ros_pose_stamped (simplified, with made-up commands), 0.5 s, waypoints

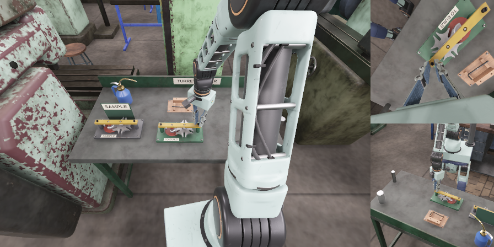R 455 -24 91, 0 0 -100, 68 73 0, 17. Base. Camera -5 122 677, 61 -11 -78, -17 -98 0
pose: {position: {x: 0.4549, y: -0.0235, z: 0.0913}, orientation: {x: -0.366, y: -0.931, z: 0.000, w: 0.001}}
gripper: {position: 0.0165}
base: {forward: 0.0000, left: 0.0000, turn_left: 0.000}

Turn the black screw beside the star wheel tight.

pose: {position: {x: 0.4547, y: -0.0235, z: 0.0913}, orientation: {x: -0.299, y: -0.954, z: 0.000, w: 0.001}}
gripper: {position: 0.0160}
